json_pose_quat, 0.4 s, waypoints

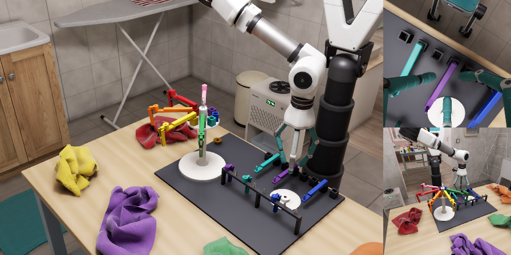R 419 70 66, 0 0 -100, 8 100 0, 42, tips 0 -27 200, 24 14 200, -24 14 200. Base. Camera 1308 514 803, -61 -58 -54, -69 72 0
{"arm": {"position": [0.419, 0.070, 0.066], "rotation": [0.000, -0.039, -0.999, -0.001], "gripper": 0.042, "thumb": [0.000, -0.027, 0.200], "index": [0.024, 0.014, 0.200], "middle": [-0.024, 0.014, 0.200]}, "base": [0.000, 0.000, 0.000]}

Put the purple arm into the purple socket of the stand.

{"arm": {"position": [0.418, 0.070, 0.046], "rotation": [0.001, -0.039, -0.999, -0.001], "gripper": 0.022, "thumb": [0.000, -0.015, 0.198], "index": [0.012, 0.007, 0.198], "middle": [-0.012, 0.007, 0.198]}}
